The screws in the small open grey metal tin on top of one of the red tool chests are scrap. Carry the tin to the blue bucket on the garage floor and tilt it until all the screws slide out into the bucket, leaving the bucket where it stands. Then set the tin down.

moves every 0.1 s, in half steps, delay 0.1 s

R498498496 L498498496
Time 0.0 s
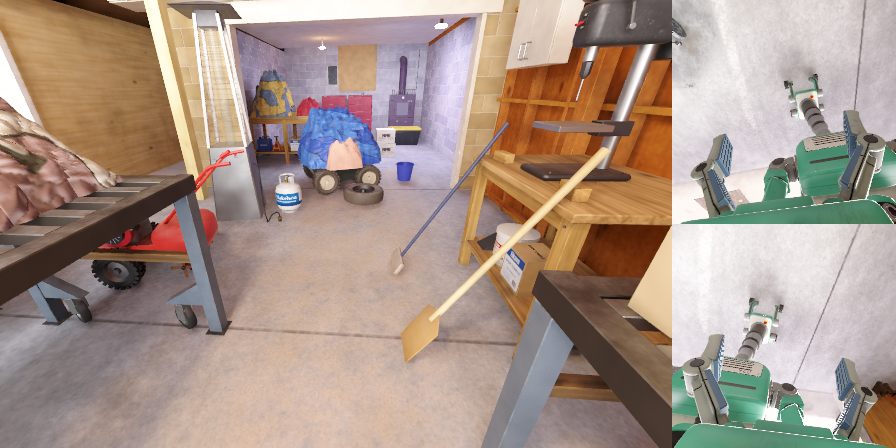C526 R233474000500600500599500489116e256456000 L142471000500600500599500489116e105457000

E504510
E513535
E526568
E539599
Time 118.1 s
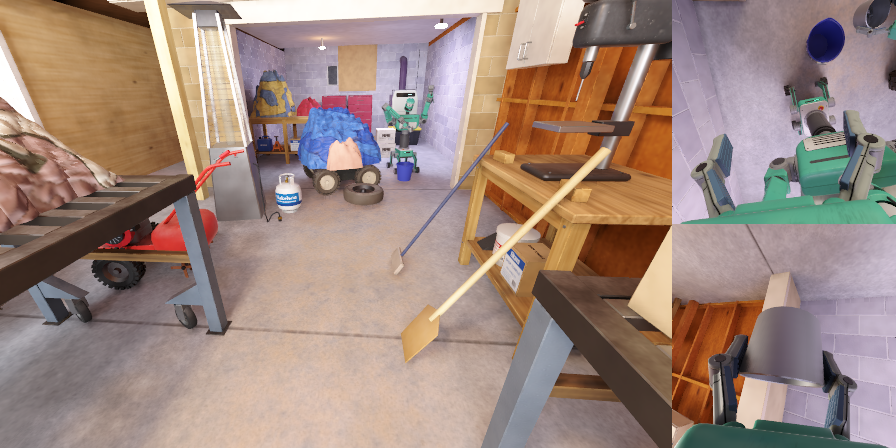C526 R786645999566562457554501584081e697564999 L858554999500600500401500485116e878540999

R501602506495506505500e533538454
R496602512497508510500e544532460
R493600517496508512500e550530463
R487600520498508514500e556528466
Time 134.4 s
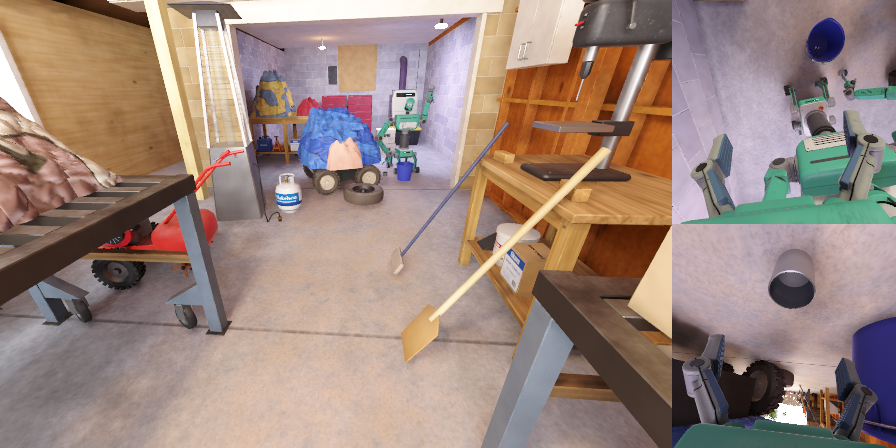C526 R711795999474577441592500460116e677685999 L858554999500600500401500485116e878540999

hold
hold
hold
hold
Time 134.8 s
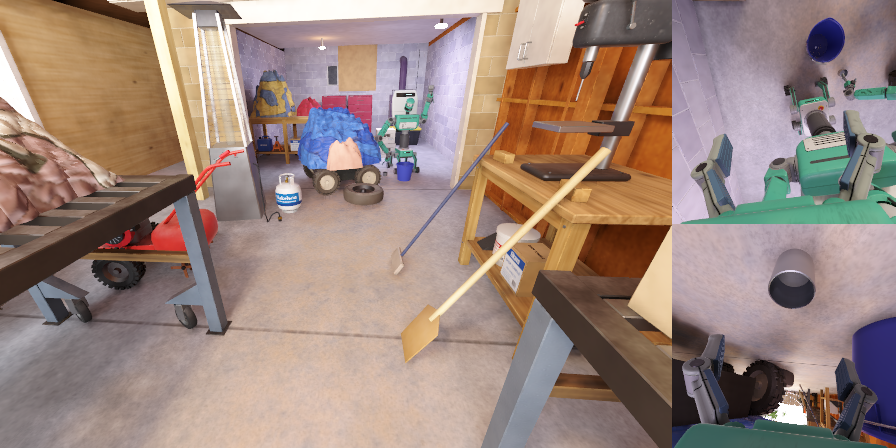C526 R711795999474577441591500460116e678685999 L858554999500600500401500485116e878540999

hold
hold
hold
hold
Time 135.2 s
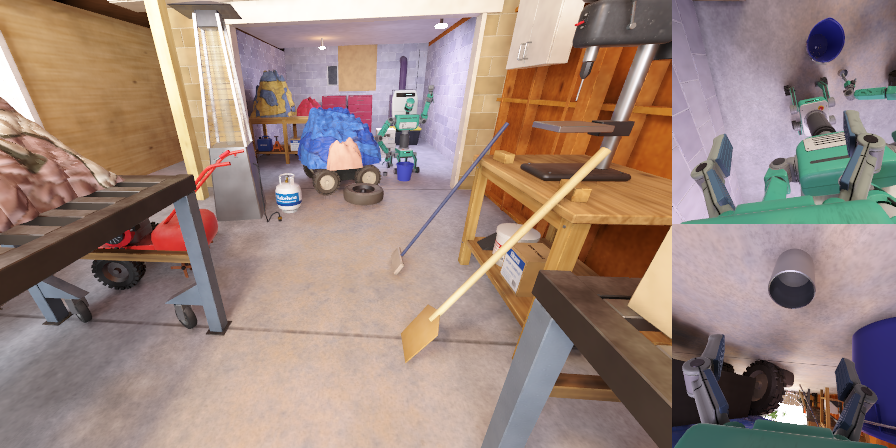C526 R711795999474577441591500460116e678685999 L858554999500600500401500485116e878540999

done
